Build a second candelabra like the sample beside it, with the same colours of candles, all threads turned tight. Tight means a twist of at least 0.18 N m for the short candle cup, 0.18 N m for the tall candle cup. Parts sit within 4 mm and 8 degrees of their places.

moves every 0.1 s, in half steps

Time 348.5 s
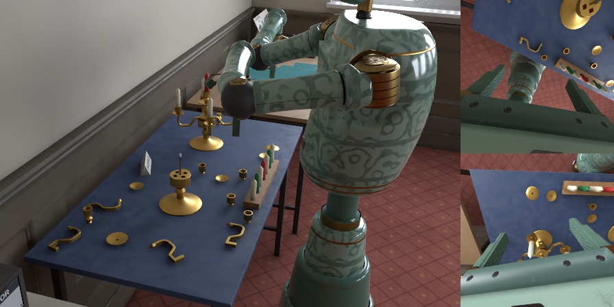C527 R547661751500600500498500400110e529626683 L508656595500600500502500600110e509606523

hold
R502498501
R505494502502500496500
R510488502503498493500
R515480505506498487500e503508499
R521472507508498482500e507514499
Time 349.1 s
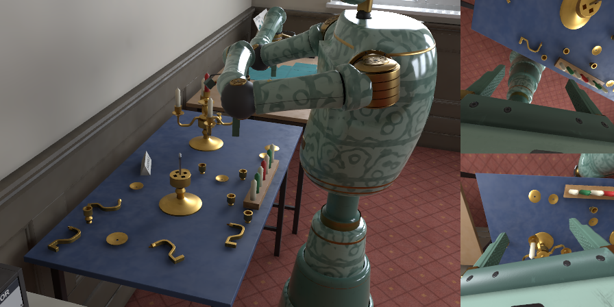C527 R549659752505600503499503400110e529627683 L508656595500600500502500600110e509606523

R528462510512498474500e509516500
R531454509513496471500e510516498
R531444509517496466500e510518498
R528434506519496463500e512522497
R524424504522496457500e514524498
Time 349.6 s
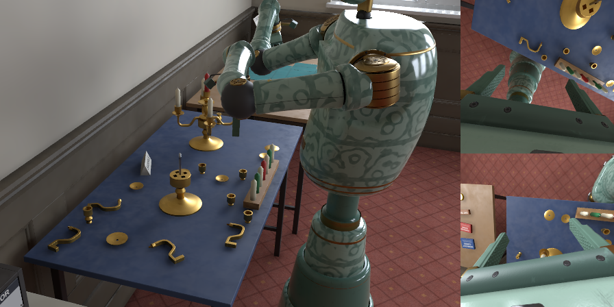C527 R556646754532593516504516401110e532631683 L508656595500600500502500600110e509606523

R518414499525496454500e516526498
R510406492528496451500e517528497
R499402482532496449500e520532494
R487400470533496447500e523534493 L501498498
R473400457535496446500e527536494
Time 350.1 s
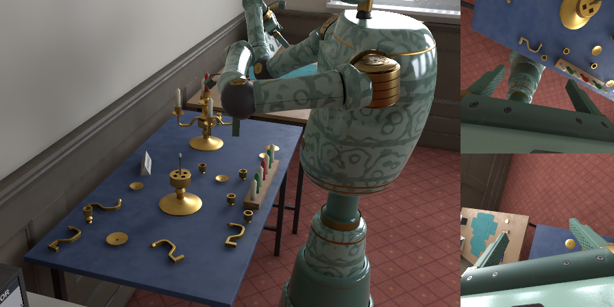C527 R557622751567564539519535408110e536639681 L508656595500600500502500600110e509606523

R459402444540494446500e529538493
R449412429544492445500e533540491
R438424413546490446500e536542488
R430440396547486449500e541542488
R430452383553484451500e545540492
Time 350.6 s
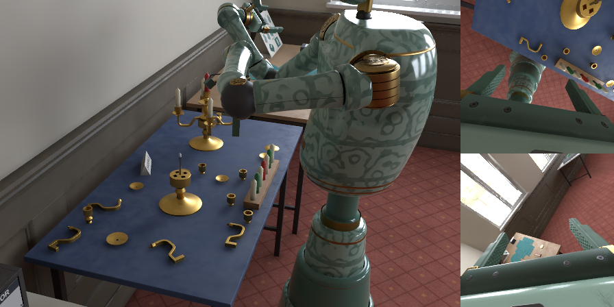C527 R542600731580507560548552429110e545649679 L508655595500600500502500600110e509606523

R436456375561480453500e554534507
R445448374572476451500e565522531
R449442374584468450500e574504560
R448450367593460445500e581484578
R444476356595450440500e584468586
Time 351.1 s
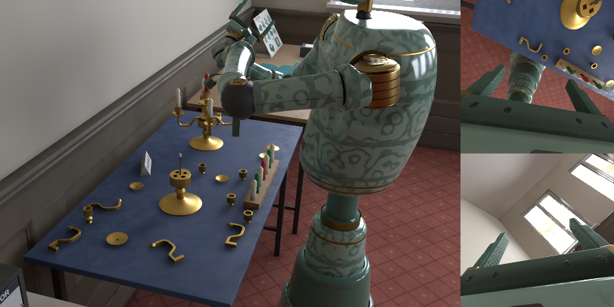C527 R527588698550434556584551485110e562653688 L508656595500600500502500600110e509606523

R445512344591442434500e584456586
R459546337588438432500e575442582
R493550326598438448500
R546526321613446487500
R588506340619458532500e488386569
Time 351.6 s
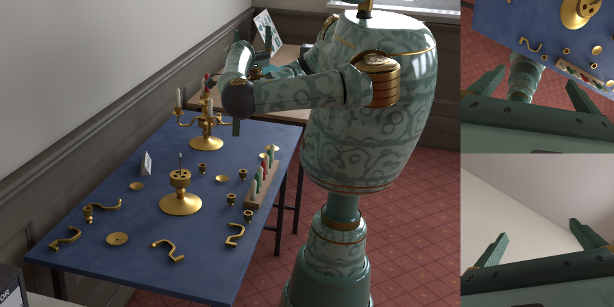C527 R522595654497401488585491551110e577636708 L508655595500600500502500600110e509606523

R601516372615470556500e481384557
R592546408610480563500e490388546
R573574441606486561500e504398535
R552592473600494556500e516406527
R530604501595500552500e527410523
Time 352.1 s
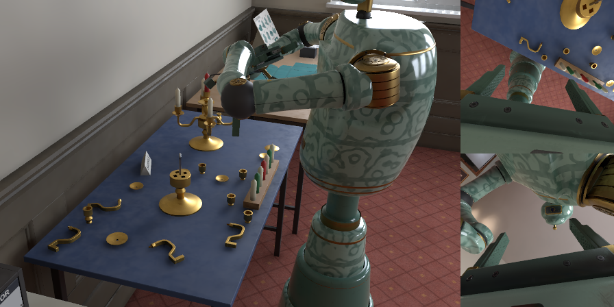C527 R543609633541461418583479551110e576610719 L508655595500600500502500600110e509606523

R509604524588506548500
R493596545581510545500
R483584558572514539500
R477572566563516535500
R472560571556516532500e546464501 Le501500498
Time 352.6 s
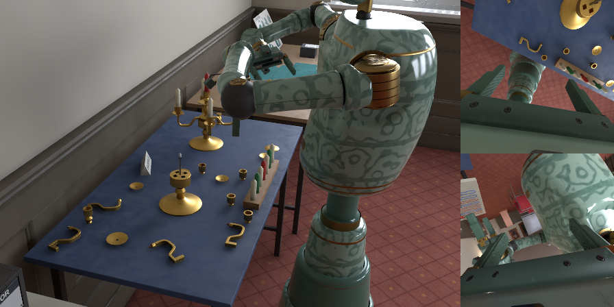C527 R541632645532537413595484528110e586593722 L508655595500600500502500600110e509606523

R472548571549516527500e544476500
R472534566542516523500e540482498
R477526560535514520500e532486497
R481518551529512518500
R486512540523510513500
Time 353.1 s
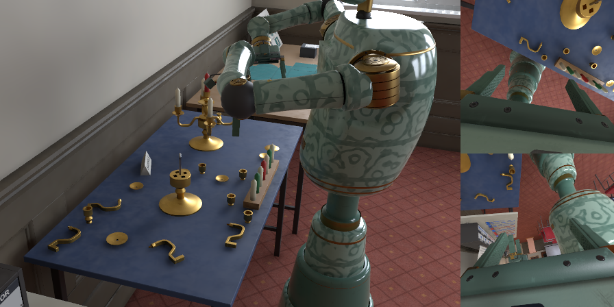C527 R535641662510570430599496511110e596588722 L508655595500600500502500600110e509606523

R491508529516506509500
R494504517508504506500
hold
hold
hold
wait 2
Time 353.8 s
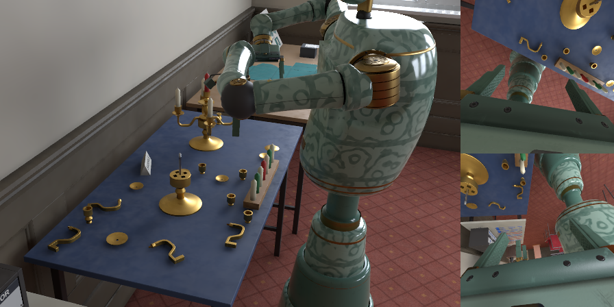C527 R533643666505576435600500507110e598587721 L508655595500600500502500600110e509606523

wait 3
L497500501502500501500
L491502505505498504500
L483502508507496508500e499494497
L476504509508494510500e498488495
L466504513513492515500e499488488
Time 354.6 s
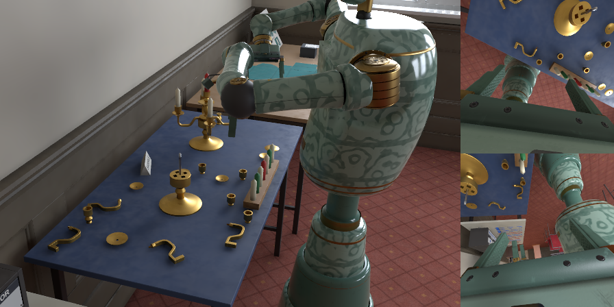C527 R533643666505576435600500508110e598587721 L503656597493600506499494600110e508606522

L458504516516494518500e499492487
L447500520521494522500e499492487
L439496523523496528500e499490482
L433488527525500531500e500488480
L428482529528504535500e500488480
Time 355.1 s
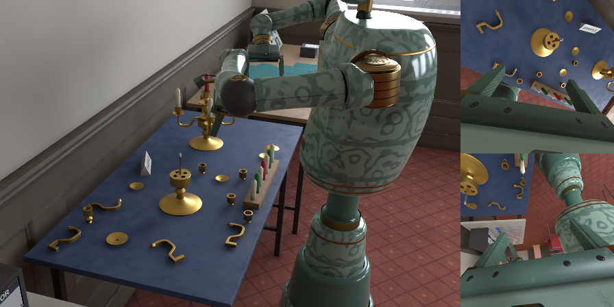C527 R533643666505576435600500507110e598587721 L488655603471593524500475597110e508603518

L424472532532508541500e501486474
L426464533533514543500e501484474
L430450534531522547500e502482472
L441444535531530549500e503482469
L454436534527538552500e504482467
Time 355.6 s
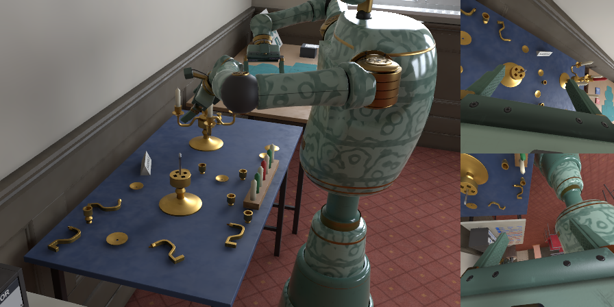C527 R533643666505576435600500507110e598587721 L470644612446564555532456584110e509599512

L474436532522544554500e505486469
L494438528517550554500e506484468
L518446523513558554500e507482466
L537460515507564553500e508484468
Re502504501 L555478505498566549500e508484467
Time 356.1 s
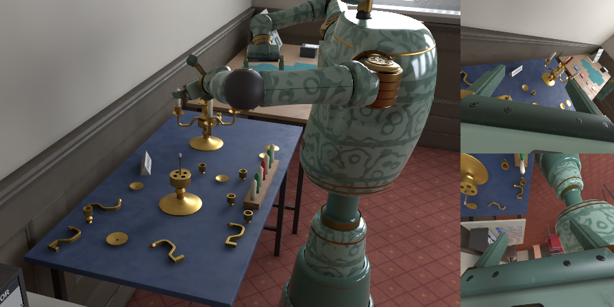C527 R533642666505576435600500507110e598587721 L473631618459533585584476549110e510594504

L567496493489568548500e509484471
L576520477485570544500
Re498498499 L579538461477570540500e511484470
L578556443471568535500
L572568427466564531500
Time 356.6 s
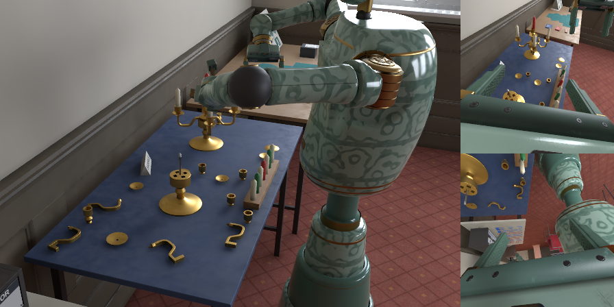C527 R533643666505576435600500508110e598587721 L492640608502544590599515491110e512590496

Re500500500 L565572415464560526500e512484474
Re500498500 L554574404460556521500e511488476
L541574394458550521500e509486480
L531568391458544516500e509486480
L522560392459538512500e507490484
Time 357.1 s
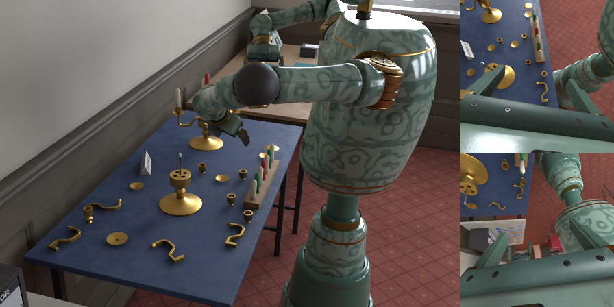C527 R533643666505576435600500507110e598587721 L504658582526574562580519443110e516586489

Re500504500 L515550395460534511500e507486485
L509542401464528508500e508488488
L506534413468524508500e507490490
L502524427473518506500e506492492
L500518441477514503500e502498496
